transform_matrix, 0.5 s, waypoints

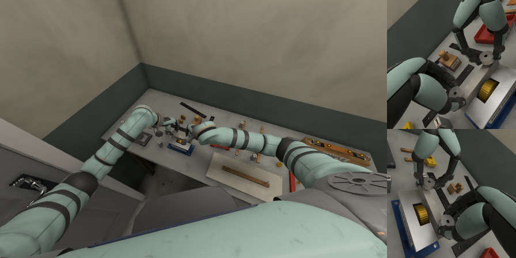R 410 -61 97, 1 23 -97, 100 0 1, 17, tips 12 24 105, 18 53 106, 4 54 105. L 456 5 101, -14 -12 -98, -62 79 -1, 16, tips 13 -23 104, 18 -52 105, 4 -53 105. Base. Head -12 53. Camera 76 -15 644, 57 -12 -81, -20 -98 0
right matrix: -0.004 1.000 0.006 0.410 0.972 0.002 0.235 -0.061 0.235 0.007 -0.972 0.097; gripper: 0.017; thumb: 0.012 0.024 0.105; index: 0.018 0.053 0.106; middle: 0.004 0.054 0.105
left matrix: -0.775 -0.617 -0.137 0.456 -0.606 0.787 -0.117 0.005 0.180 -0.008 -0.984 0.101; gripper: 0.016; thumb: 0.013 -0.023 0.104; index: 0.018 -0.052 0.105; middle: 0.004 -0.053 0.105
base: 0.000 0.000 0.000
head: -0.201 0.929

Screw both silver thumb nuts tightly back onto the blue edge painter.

right matrix: -0.004 1.000 0.006 0.410 0.972 0.002 0.235 -0.061 0.235 0.007 -0.972 0.094; gripper: 0.002; thumb: 0.016 0.044 0.098; index: 0.017 0.040 0.101; middle: 0.004 0.049 0.103
left matrix: -0.775 -0.617 -0.136 0.456 -0.606 0.787 -0.117 0.005 0.180 -0.008 -0.984 0.096; gripper: 0.002; thumb: 0.014 -0.041 0.099; index: 0.017 -0.042 0.102; middle: 0.004 -0.045 0.103
